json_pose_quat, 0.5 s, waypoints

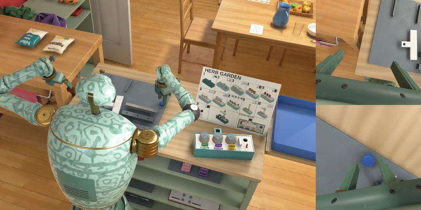R 589 -170 53, -1 1 -100, -71 -70 1, 45. L 362 332 227, 44 0 -90, 0 -100 1, 110. Base. Camera -710 -536 1391, 67 20 -72, 31 -95 2
{"right": {"position": [0.589, -0.170, 0.053], "rotation": [0.000, -0.923, 0.384, 0.008], "gripper": 0.045}, "left": {"position": [0.362, 0.332, 0.227], "rotation": [0.003, 0.975, 0.001, 0.224], "gripper": 0.110}, "base": [0.000, 0.000, 0.000]}

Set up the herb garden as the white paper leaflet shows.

{"right": {"position": [0.590, -0.171, 0.032], "rotation": [0.009, -0.922, 0.387, -0.006]}}
